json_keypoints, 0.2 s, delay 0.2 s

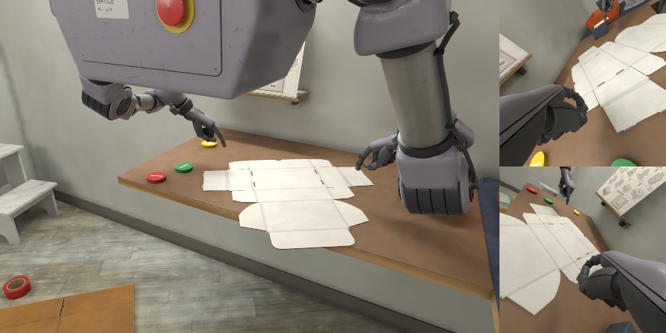R 527 -215 936, 0 0 -100, 58 81 1, 0, tips 33 78 94, 26 110 121, 5 41 64, -11 37 59, -27 36 54. L 543 368 906, 0 0 -100, -63 78 0, 0, tips 35 -81 94, 27 -115 119, 5 -39 70, -11 -37 62, -26 -35 62. Base. Camera -383 -290 1350, 81 42 -42, 46 -89 2
{"right": {"points": [526.9, -215.2, 1056.1, 521.4, -222.8, 936.0, 533.1, -206.5, 936.2], "thumb": [33.1, 77.8, 94.4], "index": [26.4, 109.9, 121.1], "middle": [5.0, 40.6, 64.4], "ring": [-11.2, 37.4, 58.6], "little": [-26.9, 36.4, 54.3]}, "left": {"points": [543.3, 368.5, 1025.8, 537.1, 375.9, 905.8, 549.7, 360.4, 905.8], "thumb": [35.1, -80.6, 93.6], "index": [27.0, -115.4, 119.2], "middle": [5.0, -38.9, 69.7], "ring": [-11.1, -36.6, 62.0], "little": [-26.5, -35.2, 61.6]}, "base": [0.0, 0.0, 0.000]}

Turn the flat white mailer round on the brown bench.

{"right": {"points": [527.4, -216.2, 1025.0, 522.0, -223.8, 905.0, 533.7, -207.5, 905.1], "index": [26.4, 109.8, 121.1], "middle": [5.0, 40.6, 64.3], "ring": [-11.1, 37.8, 58.2], "little": [-26.6, 36.5, 54.2]}, "left": {"points": [543.4, 368.6, 999.6, 537.1, 376.1, 879.6, 549.8, 360.5, 879.6], "thumb": [32.3, -78.2, 94.6], "index": [26.3, -110.2, 121.7], "middle": [5.0, -39.6, 64.1], "ring": [-11.1, -37.7, 58.5], "little": [-26.5, -36.1, 54.8]}}
